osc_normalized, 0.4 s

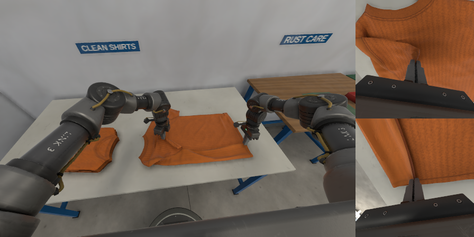R 496 -472 33, -24 0 -97, 97 -3 -24, 2. L 571 36 64, -8 0 -100, 90 -43 -7, 3. Base. Head -6 48. Camera 129 -8 717, 67 -7 -74, -10 -99 0

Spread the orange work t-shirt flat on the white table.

[0.000, 0.000, 0.000, 0.000, 0.000, 0.000, 1.00, 0.062, -0.003, -0.135, -0.005, 0.009, -0.056, 0.96, 0.000, 0.000, 0.000, 0.000, 0.000]
